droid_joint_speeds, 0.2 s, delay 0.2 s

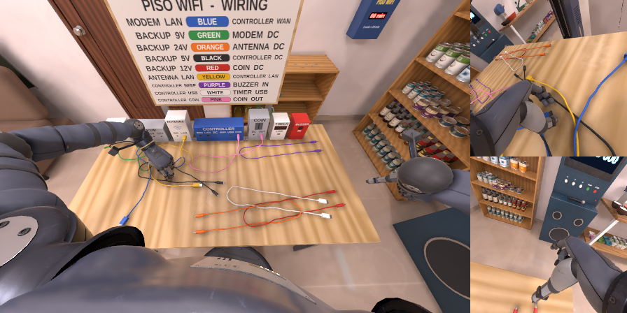R joints 95 78 -113 128 -138 92 -34, 451 -421 162, 34 3 -94, 10 -100 0, 72, tips 15 -12 123, 15 106 124, 6 43 74, -10 40 66, -21 39 60. L joints 70 69 -103 82 -55 73 69, 382 397 16, -11 3 -99, 35 94 -1, 26, tips 15 -27 124, 23 -67 126, 6 -69 125, -10 -40 66, -22 -40 59. Torso joints 722. Base. Head 13 54. Camera 121 16 624, 57 13 -81, 22 -97 0

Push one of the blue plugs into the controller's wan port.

[0.00, 0.00, 0.00, 0.00, 0.00, 0.00, 0.00, 0.25, 0.000, 0.000, 0.000, 0.000, 0.000, 0.000, 0.000, 0.000, 0.000, 0.000, 0.000, 0.000, 0.000, 0.000, 0.000, 0.11, 0.01, 0.05, 0.05, -0.02, 0.11, 0.12, 0.73, 0.000, 0.000, 0.000, 0.000, 0.000, 0.000, 0.000, 0.005, -0.006, 0.000, 0.000, 0.000, 0.000, 0.000, 0.000, 0.000, 0.000, 0.000, 0.00, 0.00, 0.00]
